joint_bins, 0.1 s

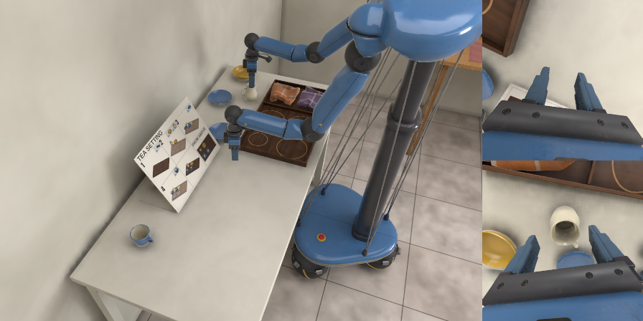R joints 1 34 62 0 -96 -22, 633 -228 122, 0 0 -100, -35 94 0, 84. L joints 8 14 86 0 -100 13, 518 274 79, 0 0 -100, -36 93 0, 44. Torso joints 767. Base. Camera 6 1406 1306, 28 -64 -72, -93 -38 -2

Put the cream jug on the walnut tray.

128 129 119 128 136 128 227 128 128 128 128 128 128 119 128 128 128 128
